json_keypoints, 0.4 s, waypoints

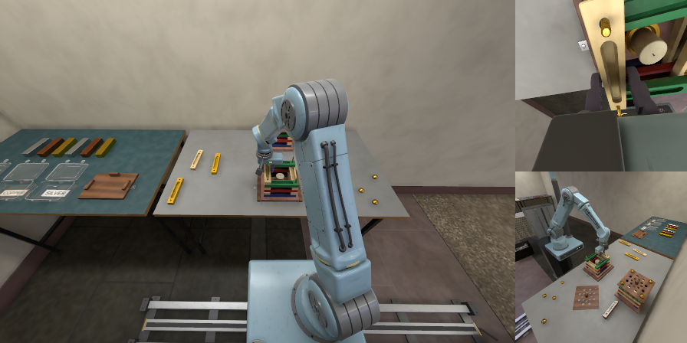R 542 155 133, 0 0 -100, -2 -100 0, 33. Base. Camera 18 184 713, 66 0 -75, 0 -100 0
{"arm": {"points": [542.7, 155.8, 252.6, 542.9, 182.0, 132.5, 542.0, 128.9, 132.6]}, "base": [0.0, 0.0, 0.000]}

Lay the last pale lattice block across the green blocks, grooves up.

{"arm": {"points": [543.8, 155.8, 283.8, 543.2, 182.1, 163.8, 542.3, 129.1, 163.9]}}
